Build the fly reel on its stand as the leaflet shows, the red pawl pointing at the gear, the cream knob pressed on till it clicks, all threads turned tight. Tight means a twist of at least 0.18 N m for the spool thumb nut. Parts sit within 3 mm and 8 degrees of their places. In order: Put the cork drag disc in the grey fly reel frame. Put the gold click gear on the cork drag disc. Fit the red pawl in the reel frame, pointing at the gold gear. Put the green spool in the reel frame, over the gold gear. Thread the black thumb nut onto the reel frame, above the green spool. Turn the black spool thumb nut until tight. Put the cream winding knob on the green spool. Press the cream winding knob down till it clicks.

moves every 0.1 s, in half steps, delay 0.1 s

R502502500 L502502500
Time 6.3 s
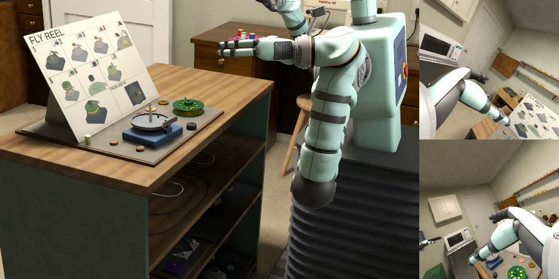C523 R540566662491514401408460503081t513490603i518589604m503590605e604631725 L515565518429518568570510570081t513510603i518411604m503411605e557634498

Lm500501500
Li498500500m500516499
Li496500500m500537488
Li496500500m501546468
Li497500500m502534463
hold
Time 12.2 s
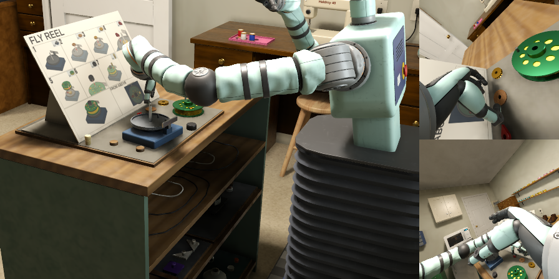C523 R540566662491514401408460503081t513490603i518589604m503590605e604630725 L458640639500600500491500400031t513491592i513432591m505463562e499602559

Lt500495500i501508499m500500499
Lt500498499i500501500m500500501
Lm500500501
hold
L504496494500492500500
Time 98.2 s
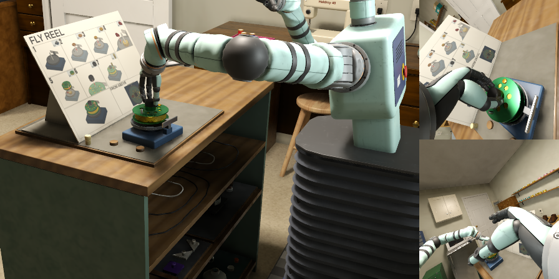C523 R540566662491514401408460503081t513490603i518589604m503590605e603631726 L464620586500600499555499417028t519480604i520440605m505439605e519569509

L500500500502476502500m500504500
L500502498500492500500t498496499i500500499m500499500
L500502498500504500500t500491498i499502499m500501499
L502502498498546500500t501487497i499504499m500504498
L502502498498588500500
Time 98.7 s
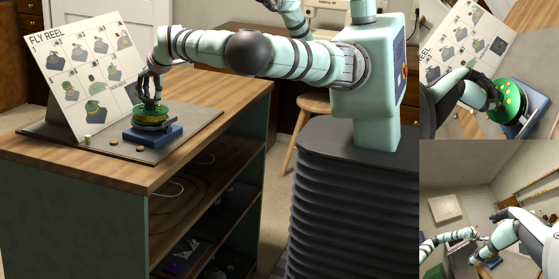C523 R540566662491514401408460503081t513490603i518589604m503590605e604630725 L464619587500600500566500425023t514478604i520443605m505442605e520567509

L500502500500606500500i499506499m500505499
L500500502502612500500t497491498i499507499
L502500502502612500500
L502500502502604500500t493491498
L500500500502566500500
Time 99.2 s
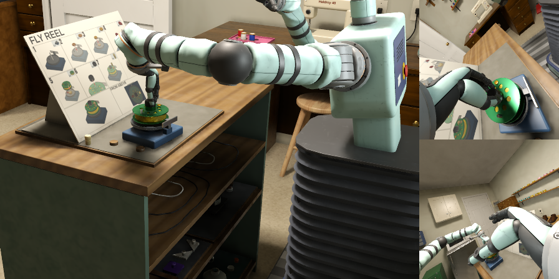C523 R540566662491514401408460503081t513490603i518589604m503590605e604630725 L464620587500600500474500403019t521475604i519444605m505443605e512574516

Lt489493498
hold
L498500502t486495498i500503499
Lt491497499i500502499m500503499
Lt497499500i500501500m500501500
Lt501500500i500499500m500499500
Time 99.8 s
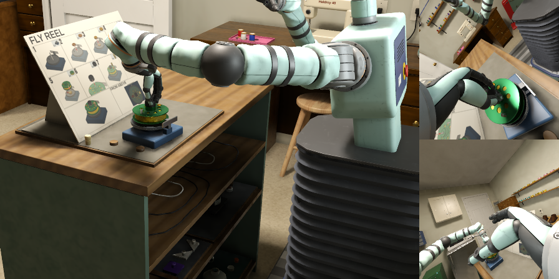C523 R540566662491514401408460503081t513490603i518589604m503590605e604630725 L464619586500600500456500410018t522474604i519445605m505443605e508576522

L498500502500498500500t499501500i500499500m500498500
L500500500500490500500t498502500i500498500m500498500
L500500500498452500500t497502500i499498500m500497500
L502502500498412500500t497504500i499496500m500496500e538470448
L504500498500394500500m500498500
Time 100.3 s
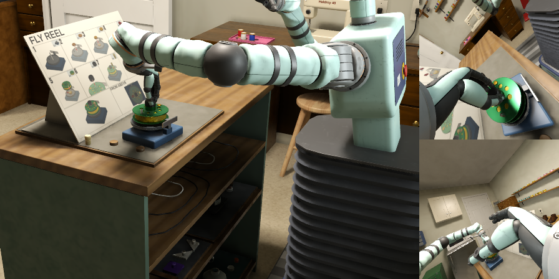C523 R540566662491514401408461503081t513490603i518589604m503590605e604630725 L463620587500600499480499402024t524478604i519442605m505440605e510575519

L504498498500392502500t498503500i500498500
L504500500500392502500t496503500i501499500
L502500502502398502500t490499501i501502500m500502500
L500500504504436502500t491497501i501504500m500504500
L500500502502476500500i500505500m500504500
